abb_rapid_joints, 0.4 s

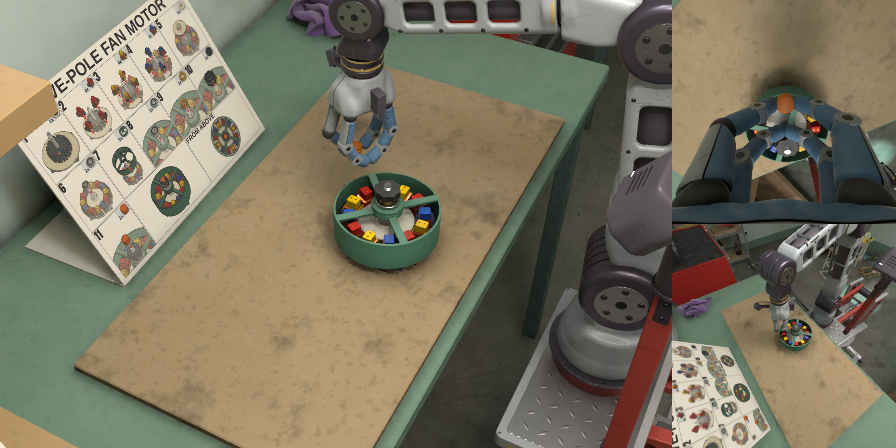R joints -11 0 101 0 79 131, 722 79 141, 1 0 -100, -50 -86 0, 15, tips 18 -13 146, 18 18 147, -18 7 144, -18 -5 144. Torso joints 138. Base. Camera 240 1013 1005, 35 -63 -70, -88 -48 -1
MoveAbsJ [-11.1,-0.4,101.0,-0.2,79.0,131.3], vmax, fine, tool0;
g_MoveTo 15.0;
Set_thumb [18.1,-13.4,146.2];
Set_index [18.4,17.6,146.5];
Set_middle [-18.4,6.8,144.3];
Set_ring [-18.4,-5.2,144.4];
Set_torso [138.1];
Set_base [0.0,0.0,0.0];

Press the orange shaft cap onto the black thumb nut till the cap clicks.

MoveAbsJ [-18.9,-8.1,107.0,0.2,81.4,138.6], vmax, fine, tool0;
g_MoveTo 0.2;
Set_thumb [18.1,-3.9,142.5];
Set_index [18.4,3.6,141.6];
Set_middle [-18.4,-0.3,141.1];
Set_ring [-18.4,1.9,141.2];
Set_base [0.0,-0.2,0.0];
